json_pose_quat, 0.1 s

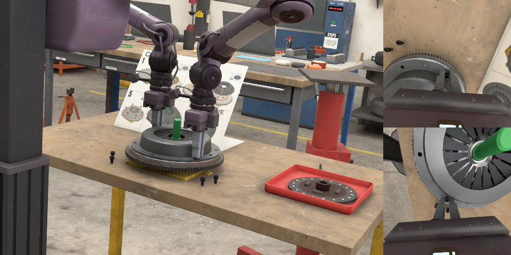R 353 -206 874, 0 0 -100, 99 12 0, 11. L 464 7 874, 0 1 -100, 99 11 0, 12. Base. Camera -868 -918 1296, 83 50 -24, 53 -84 9
{"right": {"position": [0.353, -0.206, 0.874], "rotation": [0.002, -0.664, -0.748, -0.001], "gripper": 0.011}, "left": {"position": [0.464, 0.007, 0.874], "rotation": [0.003, -0.666, -0.746, -0.001], "gripper": 0.012}, "base": [0.000, 0.000, 0.000]}

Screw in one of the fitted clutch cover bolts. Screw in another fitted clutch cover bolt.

{"right": {"position": [0.351, -0.206, 0.873], "rotation": [0.002, -0.800, -0.600, -0.002], "gripper": 0.000}, "left": {"position": [0.466, 0.006, 0.873], "rotation": [0.003, -0.799, -0.602, -0.002], "gripper": 0.000}}
